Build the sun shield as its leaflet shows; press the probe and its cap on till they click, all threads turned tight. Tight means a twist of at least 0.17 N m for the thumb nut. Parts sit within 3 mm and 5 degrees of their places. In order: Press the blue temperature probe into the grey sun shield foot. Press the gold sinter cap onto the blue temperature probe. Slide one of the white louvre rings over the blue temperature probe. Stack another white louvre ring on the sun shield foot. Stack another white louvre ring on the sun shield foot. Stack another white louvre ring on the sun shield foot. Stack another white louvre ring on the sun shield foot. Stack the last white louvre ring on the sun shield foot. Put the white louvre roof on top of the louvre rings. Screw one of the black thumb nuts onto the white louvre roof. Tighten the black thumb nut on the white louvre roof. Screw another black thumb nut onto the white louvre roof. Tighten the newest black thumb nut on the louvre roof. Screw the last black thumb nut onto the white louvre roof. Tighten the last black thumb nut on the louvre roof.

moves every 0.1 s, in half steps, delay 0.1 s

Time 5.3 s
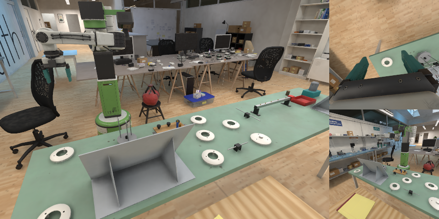C527 R355572482500600500596500527094e433521506

hold
B502500500
B505502500
B510503500
B516504500
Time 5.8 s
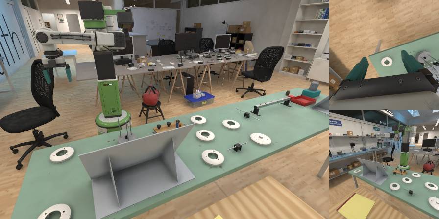C527 R356572480500600500596500527094e435521504

B521506500
B525508500
B528509500
R500500500 B531509500
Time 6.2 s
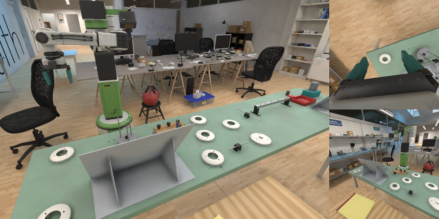C527 R362572470500600500596500527094e441521494

B534510500
B535510500
B536510500
B536510500
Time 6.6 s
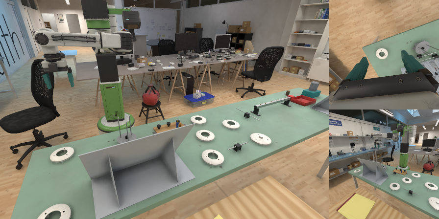C527 R371572457500600500596500527094e449521480

B534510500
B532510500
B529509500
B526508501
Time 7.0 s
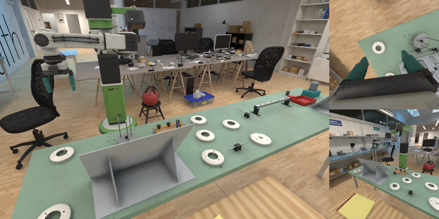C527 R379573444500600500596500527094e457521468

B522506501
B517505500
B512504500
B507502500
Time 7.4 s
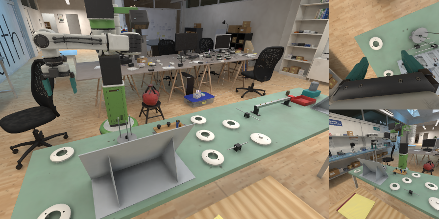C527 R383573437500600500596500527094e462521461

hold
hold
hold
hold
hold
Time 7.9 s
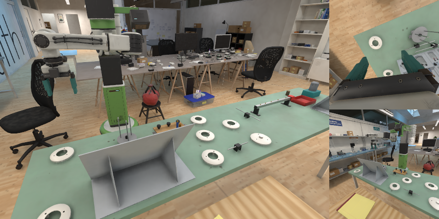C527 R384573436500600500596500527094e462521460

R518504498502492502460
R540510495504484504460
R564518493507476505460
R577522491509470505500
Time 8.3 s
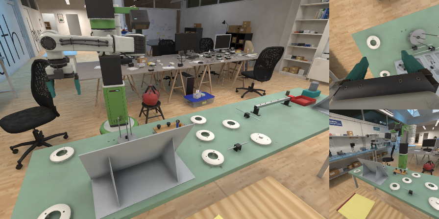C527 R391575435497600503593501538094e469524465

R587524490511466505500e561524555
R587524490511464507460e559522560
R588524494509464507460
R587524500509464507463
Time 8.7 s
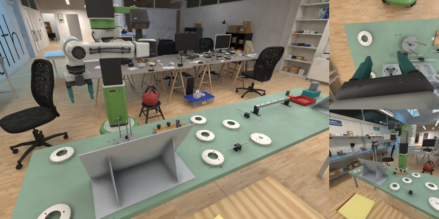C527 R410580433491599509579502561062e482530478

R585524506507464507500e546568567
R582526513505464509500e538578568
R581526519505464509500
R581524525503466510500
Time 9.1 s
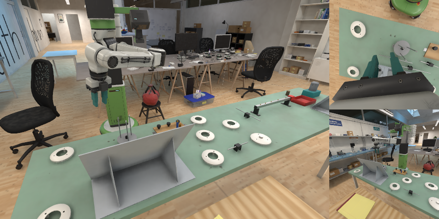C527 R429586436481598510560504580034e491543493

R578528533501466512500
R577526538501464512500
R575526542501464512500
R575526544499466512500e516534603
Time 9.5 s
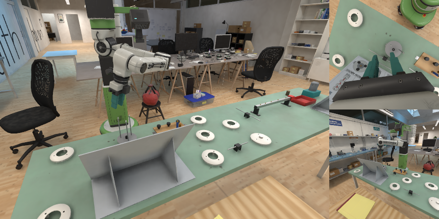C527 R446592443470595504536507593034e497552514

R575526544500466514500e510530602
R575524542500466514500
R575526542499466512500
R575526544499466512500
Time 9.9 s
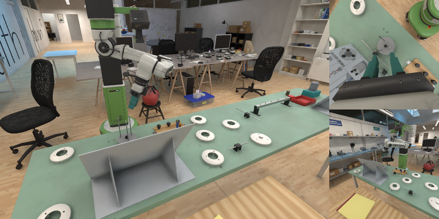C527 R463597452460592495510510599034e498559536

R577526544499464512500
R577526542499464512500e482524572
R577526542499466512500e483516564
R577526542499466512500
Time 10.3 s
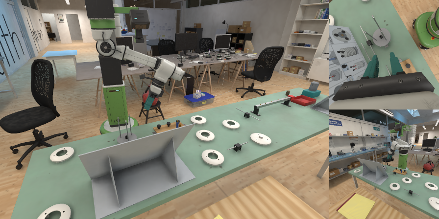C527 R480603461455587483482510598034e494565552

R577526542500464514500
R577524542500464514500
R579524541501466512500
R579526541501466512500e485510530
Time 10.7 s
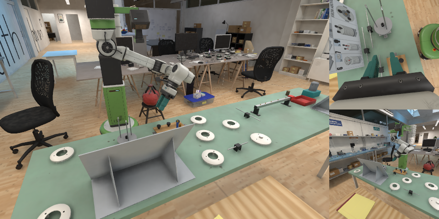C527 R497609470452582470456507590034e490570562

R579526541499466512500e485508528
R577528542499466512500e484518518
R573536538499468510500e485526508
R562546533501472510500e488524499
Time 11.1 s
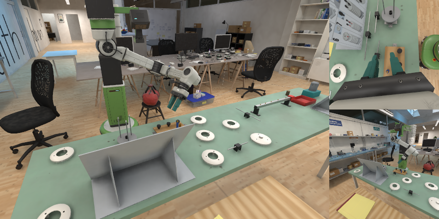C527 R514615479453578458435502576034e486574566

R538546520501482506500e492518497
R517538508500492502500e493514495
R504524502e494508499
hold
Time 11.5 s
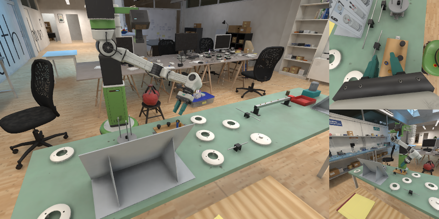C527 R519624482455576454428499570034e485577565

hold
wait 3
R500498498
hold
R500498500
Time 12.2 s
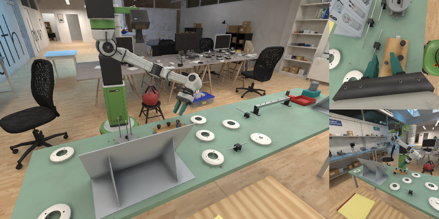C527 R519624482455577454429500570034e485577565

hold
hold
R498520500
R498540500
R500550498
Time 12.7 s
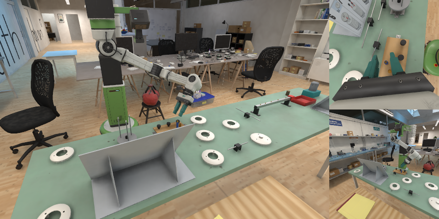C527 R519628482455576454429499570034e484579564

R500550500
R500544500
R500540500
R500538500500500498500
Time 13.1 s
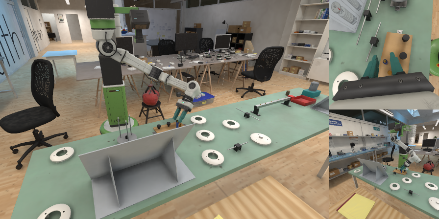C527 R519638482455576454429499570034e483583561

R498534500
R498522500
hold
hold
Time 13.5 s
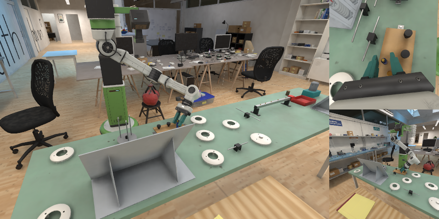C527 R519643482455577454429500570034e482585560

R500498500500500500466
hold
hold
hold
hold
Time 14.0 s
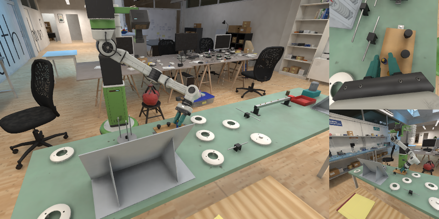C527 R519643482455577454429500570016e482585560

hold
hold
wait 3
R500482500e505488509
R500460500
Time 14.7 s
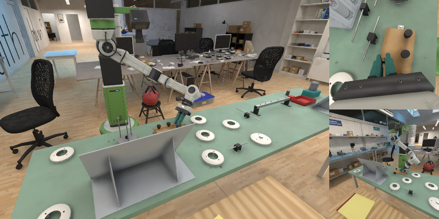C527 R519642482455577454429500570012e482584560

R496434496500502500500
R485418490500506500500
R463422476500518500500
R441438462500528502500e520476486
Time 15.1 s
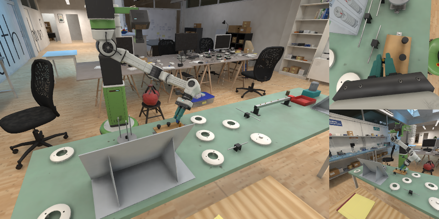C527 R517628480454577456431500572012e485579563

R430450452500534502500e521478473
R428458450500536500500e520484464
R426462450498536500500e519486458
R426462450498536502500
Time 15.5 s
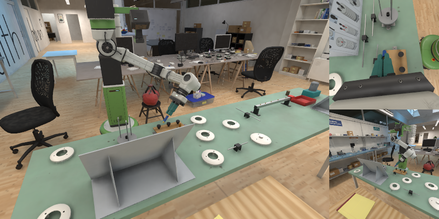C527 R502617470444577469452500588000e489575556

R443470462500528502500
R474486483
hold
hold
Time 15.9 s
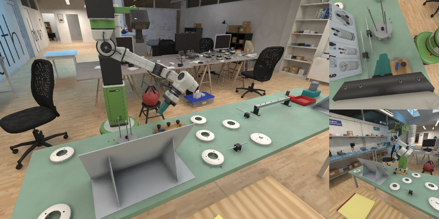C527 R492612464440577478466500594000e491573550

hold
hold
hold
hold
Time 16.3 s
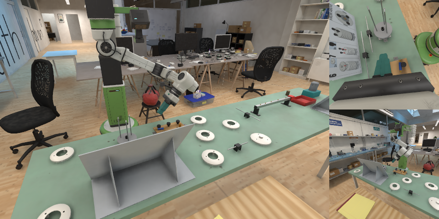C527 R492612464439576478466500594000e491573550

hold
R504510514505502487534
R507524525509506473500
R512530533510508467500
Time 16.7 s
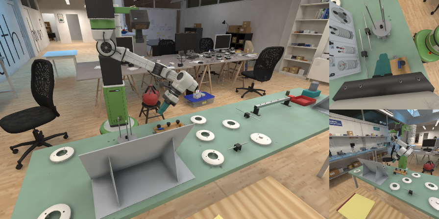C527 R493615466447583482468500595000e491572553

R512530535510506465500
R512528535510506465500
R512530535510508465500e503478528
R514530535510508465500
